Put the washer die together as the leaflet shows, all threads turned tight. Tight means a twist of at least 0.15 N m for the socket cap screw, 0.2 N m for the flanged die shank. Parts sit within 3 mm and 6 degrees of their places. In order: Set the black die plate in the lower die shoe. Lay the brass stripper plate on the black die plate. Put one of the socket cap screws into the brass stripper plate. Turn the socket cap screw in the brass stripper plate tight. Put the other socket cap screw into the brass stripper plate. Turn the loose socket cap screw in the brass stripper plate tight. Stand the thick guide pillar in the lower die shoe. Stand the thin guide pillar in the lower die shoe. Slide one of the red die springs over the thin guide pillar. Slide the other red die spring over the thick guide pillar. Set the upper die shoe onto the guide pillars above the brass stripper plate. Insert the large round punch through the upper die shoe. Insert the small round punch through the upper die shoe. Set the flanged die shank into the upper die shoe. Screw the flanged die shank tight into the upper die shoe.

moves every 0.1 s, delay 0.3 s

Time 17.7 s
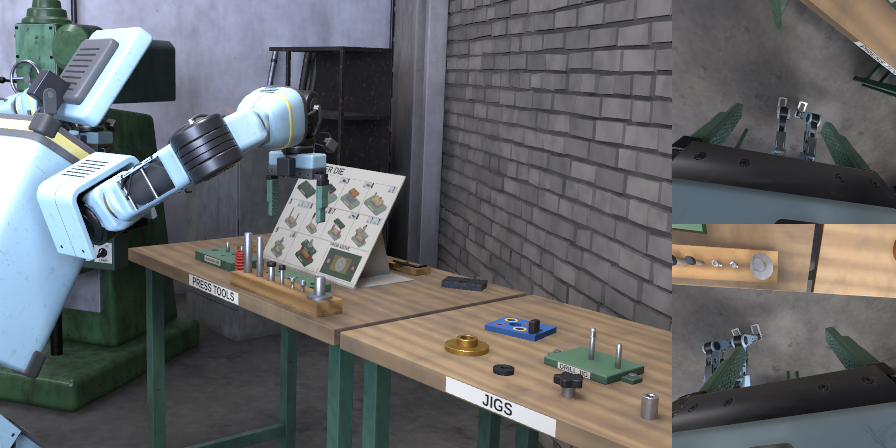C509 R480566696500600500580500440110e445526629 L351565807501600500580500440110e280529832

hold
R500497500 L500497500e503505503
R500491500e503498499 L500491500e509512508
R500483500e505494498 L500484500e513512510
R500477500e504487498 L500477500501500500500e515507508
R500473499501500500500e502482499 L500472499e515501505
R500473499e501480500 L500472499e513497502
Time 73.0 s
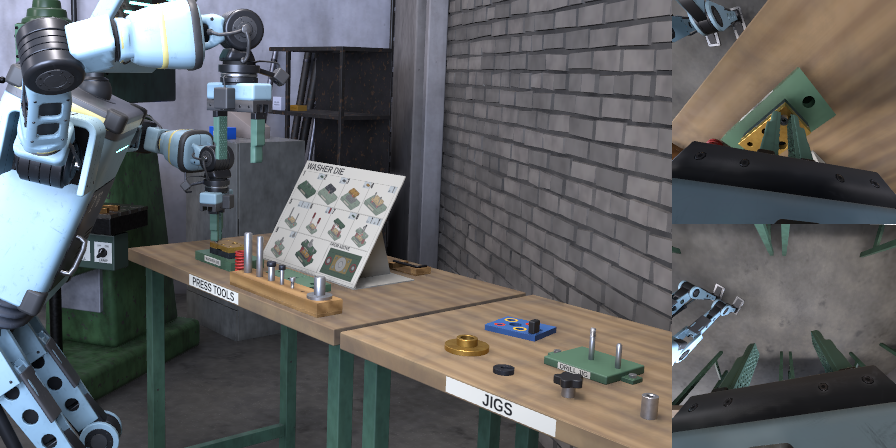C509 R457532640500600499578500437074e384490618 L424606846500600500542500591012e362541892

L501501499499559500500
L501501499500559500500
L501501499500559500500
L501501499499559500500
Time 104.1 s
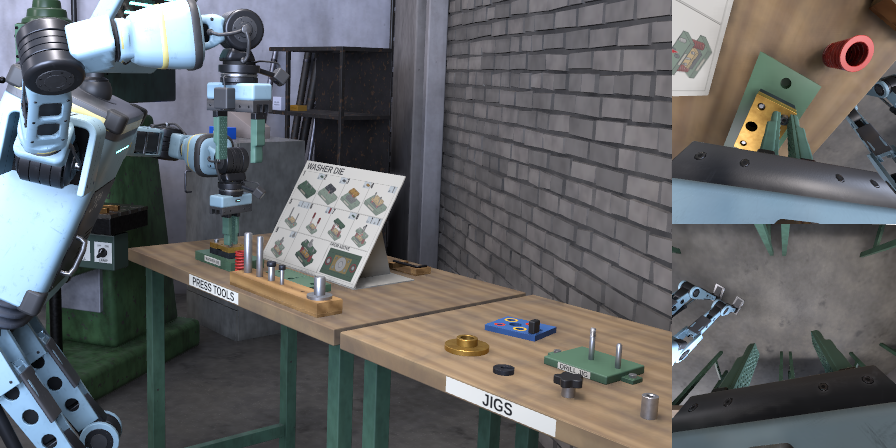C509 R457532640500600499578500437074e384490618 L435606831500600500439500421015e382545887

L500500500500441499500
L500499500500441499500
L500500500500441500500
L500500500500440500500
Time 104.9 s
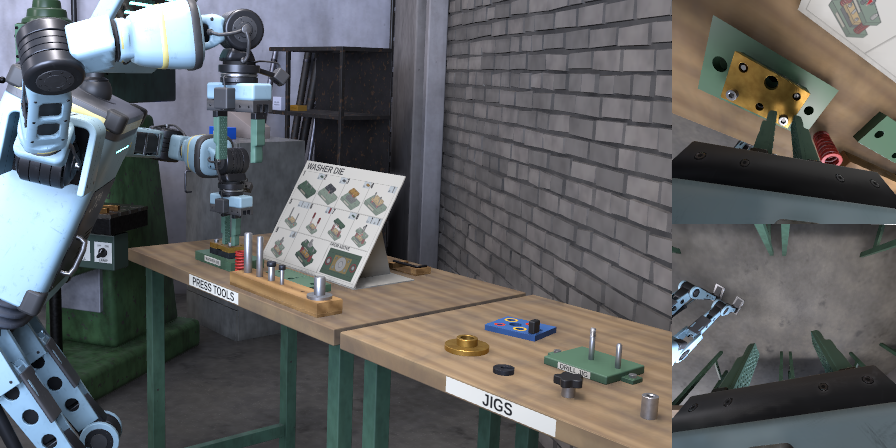C509 R457532640500600499578500437074e384490618 L435606831500600500585500448022e382546887

L500500500501440499500
L500500500501440500500
L500500500500441500500
L500500500500442500500e500499500
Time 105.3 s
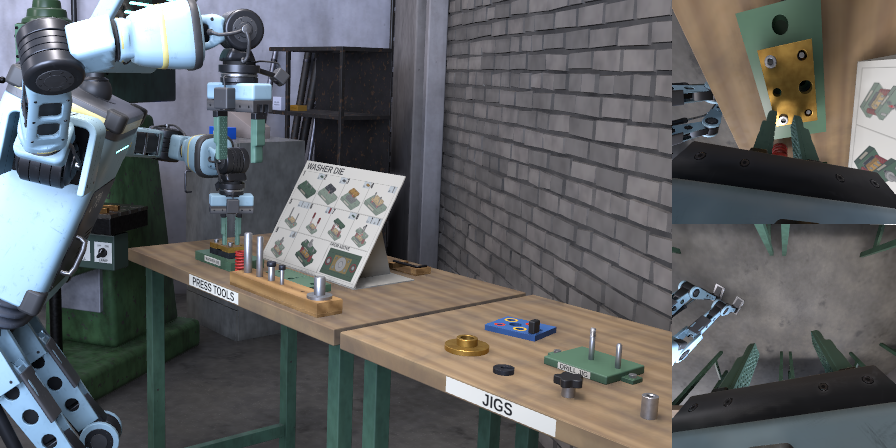C509 R457532640500600499578500437074e384490618 L435606831500600500595500532022e382546887

L500500500500440500500
L500500500501440499500
L499501500501441500500
L500500500500441500500
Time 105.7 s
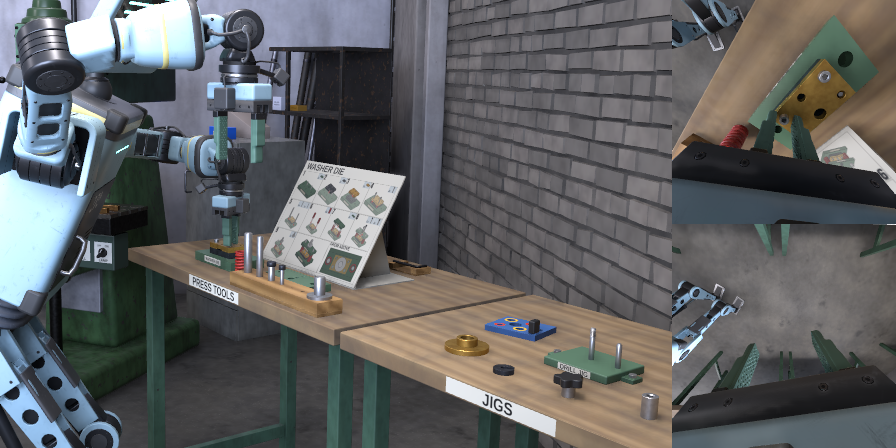C509 R457532640500600499578500437074e384490618 L435606831500600500534500594022e382547887

L500500500500440500500e500499500
L500500500501441500500
L500500500501441500500
L500500500501441500500
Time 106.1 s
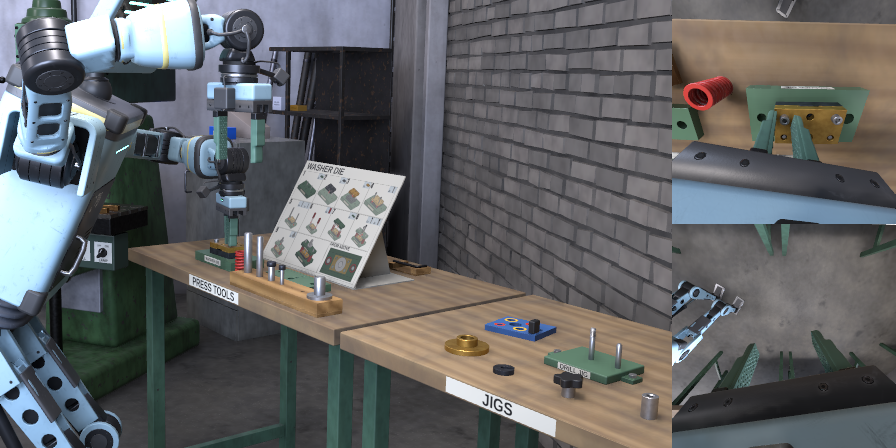C509 R457532640500600499578500437074e384490618 L435606831500600500448500586022e381548887

L500500500500441499500e499499500
L500500500500449499478
L500500500500490500500
L500500500500534501500
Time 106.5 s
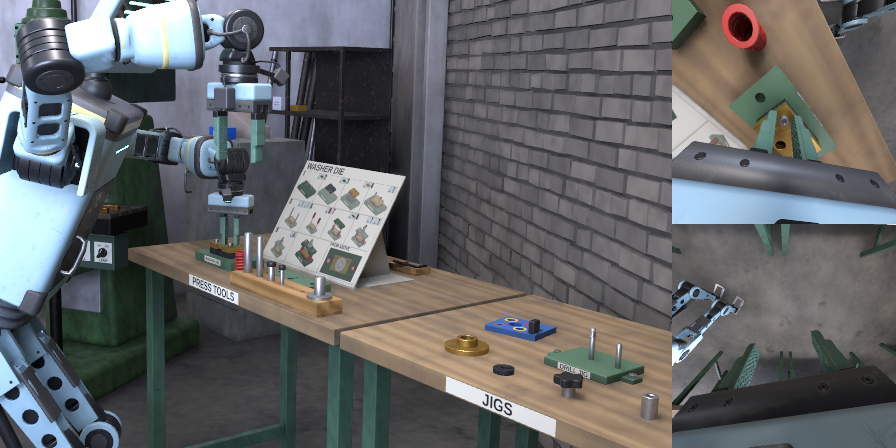C509 R457532640500600499578500437074e384490618 L435606831499600500401499514022e381549887

L501500500500555500500
L501501500500559500500
L501501500499559500500e501496500
L501501500499559500500
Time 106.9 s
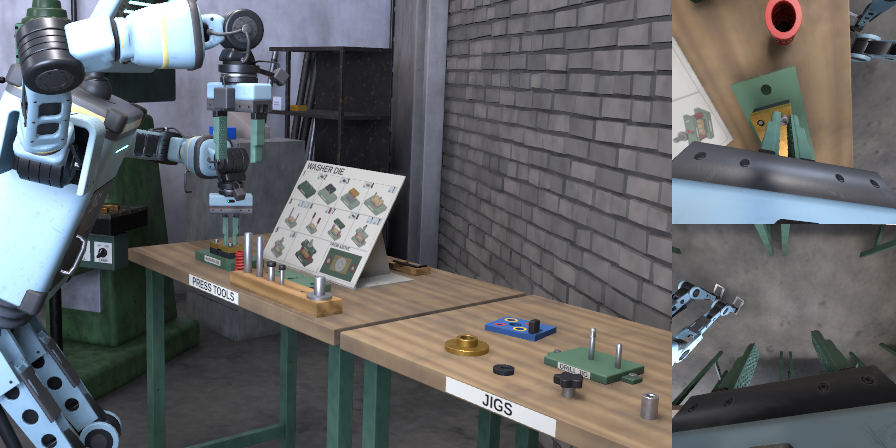C509 R457532640500600499578500437074e384490618 L435606831500600500400500497011e381548887

L501501500500559500500
L501501500500560500500
L501501500499560500500
L501501500499560500500
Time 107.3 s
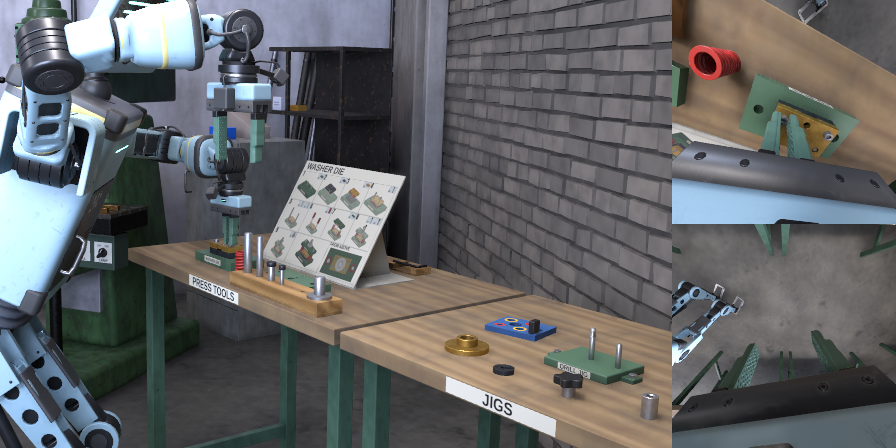C509 R457532640500600499578500437074e384490618 L435606832500600500434500575010e381547887

L501501500499559500500e501495500
L501501500500559500500
L501501499500559500500
L501501499499559501500
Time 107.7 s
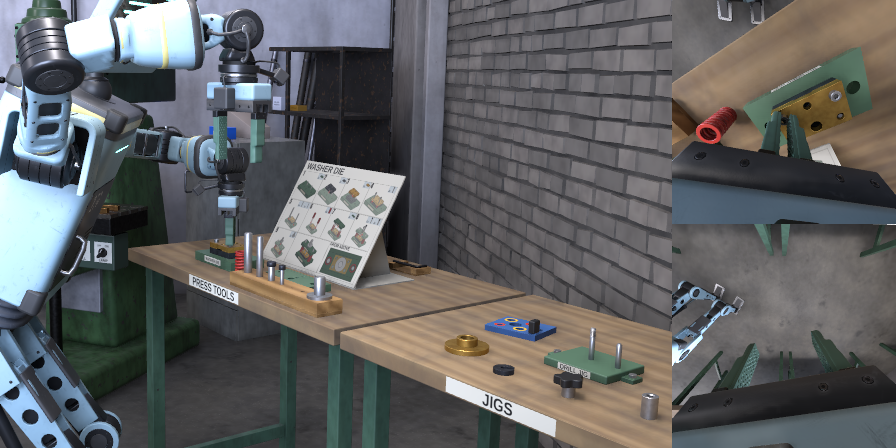C509 R457532640500600499578500437074e384490618 L435606832500600500518500598010e381548887

L501501499499560501500
L501501499499560500500
L501501499499560500500
L501501499499559500500e501495500
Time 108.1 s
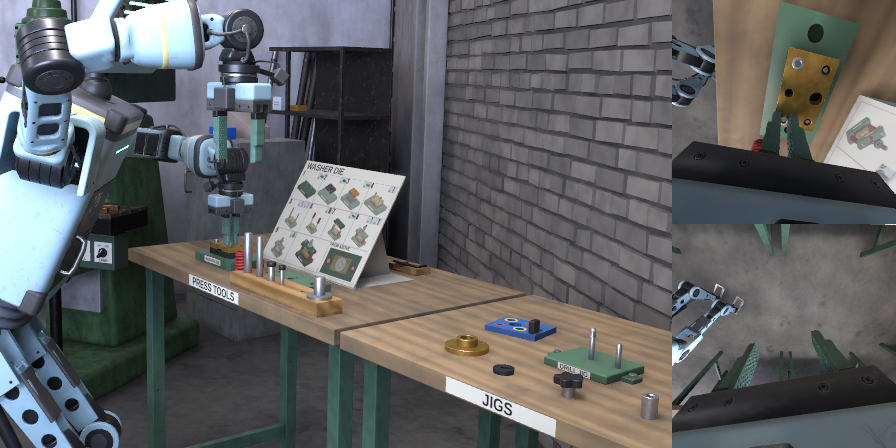C509 R457532640500600499578500437074e384490618 L435606832500600500587500549010e382547887

L501501499499559500500
L501501499499559501500
L500501499499559501500
L500501499499559500500
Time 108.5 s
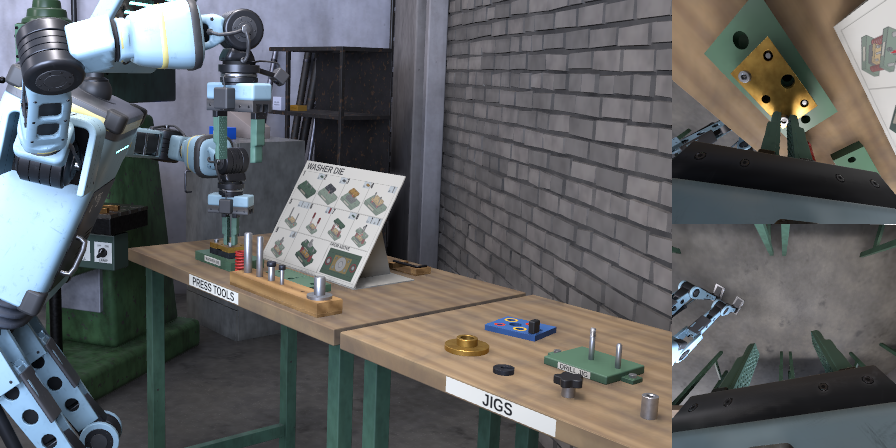C509 R457532640500600499578500437074e384490618 L435606832500600500593500463010e382546887

L500501499499559500500
L500501499499560500500
L500501500500560500500e500498500
L500501500500551501511
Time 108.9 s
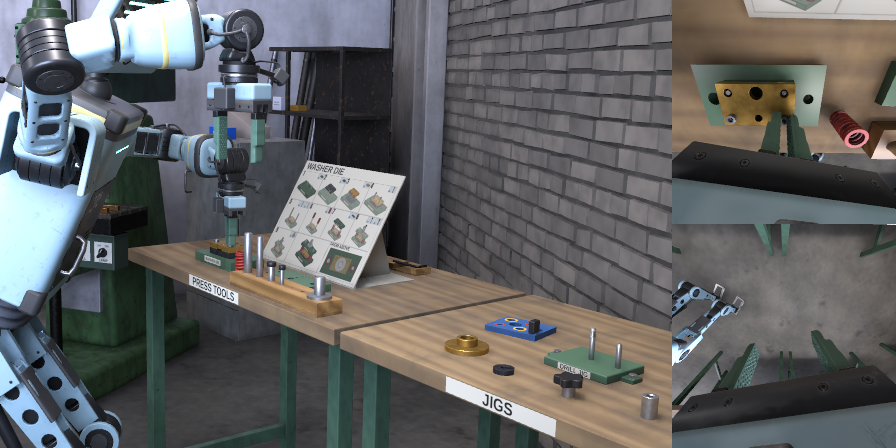C509 R457532640500600499578500437074e384490618 L435606832500600500530500405010e382546887

L500501500500509501500
L500501500500465500500
L500500500500445499500e499500500
L500500500500442499500
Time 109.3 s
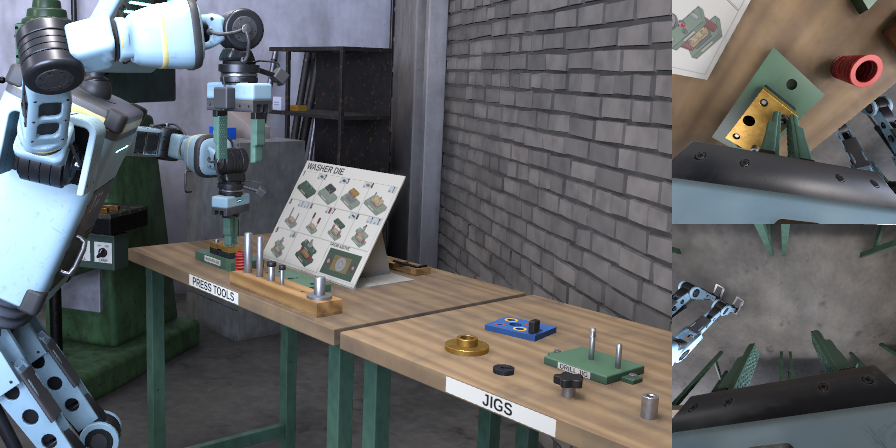C509 R457532640500600499578500437074e384490618 L435606832500600500448500414014e382545887

L500500500500441500500
L500500500501440500500
L500500500501440500500e501499500
L500500500500441500500
